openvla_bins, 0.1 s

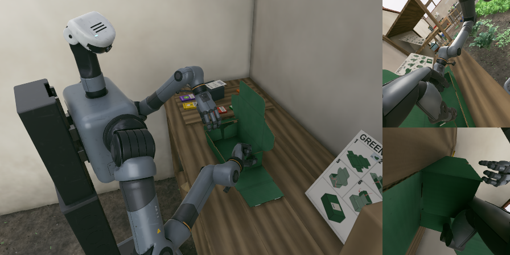R 258 113 1072, 90 1 43, -32 -65 69, 0, tips 18 36 107, 24 50 108, 6 45 64, -14 43 56. L 71 -14 1129, 19 83 53, -38 -43 82, 51, tips 17 -13 123, 27 -81 125, 6 -81 125, -16 -81 121. Base. Camera 1613, -6 -82 -57

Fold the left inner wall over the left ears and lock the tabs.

128 128 128 128 128 128 0 128 128 128 128 128 128 128 128 128 128 128 128 131 117 147 104 136 126 136 128 128 128 128 128 128 128 128 128 128 128 128 128 128 128
